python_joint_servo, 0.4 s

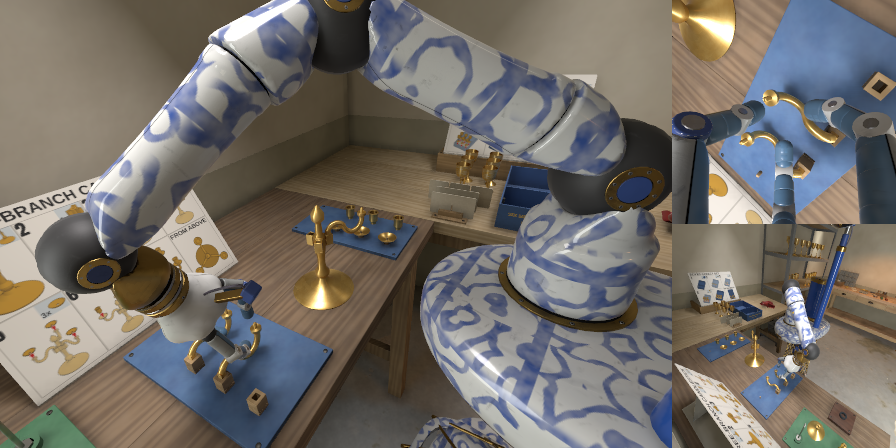R joints -29 57 36 83 -50 79 -19, 421 304 896, 8 -47 -88, -15 86 -48, 40, tips 0 -27 146, 25 14 147, -24 14 147. Torso joints 573. Base. Camera 65 452 1274, 58 -64 -50, -76 -65 -5
arm.servo_j([-0.501, 0.995, 0.627, 1.454, -0.871, 1.380, -0.326])
arm.gripper.move(0.040)
arm.move_thumb(0.000, -0.027, 0.146)
arm.move_index(0.025, 0.014, 0.147)
arm.move_middle(-0.024, 0.014, 0.147)
torso.move(0.573)
base.move(0.000, 0.000, 0.000)

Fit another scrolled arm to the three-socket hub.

arm.servo_j([-0.517, 1.012, 0.624, 1.435, -0.880, 1.374, -0.330])
